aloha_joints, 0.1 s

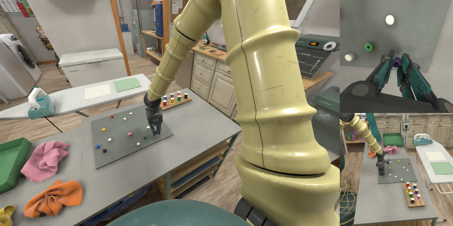R joints 141 8 16 121 -37 -28 45, 624 -136 58, 1 0 -100, -5 -100 0, 15. Torso joints 568. Base. Camera 128 -31 626, 71 -28 -65, -37 -93 0
[2.469, 0.143, 0.283, 2.104, -0.650, -0.487, 0.780, 0.14, 0.568, 0.000, 0.000, 0.000]

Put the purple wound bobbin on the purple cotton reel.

[2.458, 0.219, 0.280, 2.013, -0.657, -0.588, 0.708, 0.00, 0.569, 0.000, 0.000, 0.000]
